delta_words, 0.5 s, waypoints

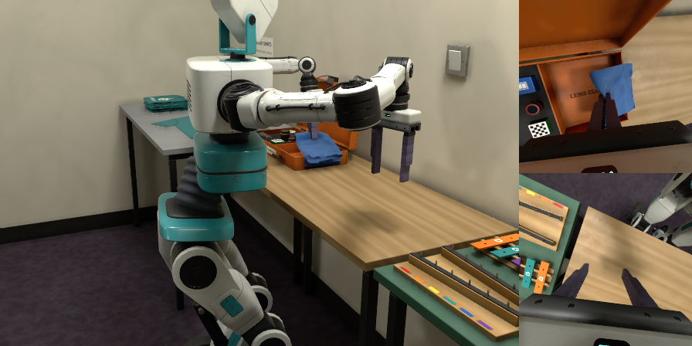R 329 414 1307, 0 100 0, -61 0 79, 80. L 197 473 1958, 9 97 -21, 37 -23 -90, 4. Base. Camera 576, 0 30 95, 100 1 0

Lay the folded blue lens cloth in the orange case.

R right 0 tipaway 0 L left 20 down 48 away 47 tipnear 7 tipright 3 close 2 B500500500
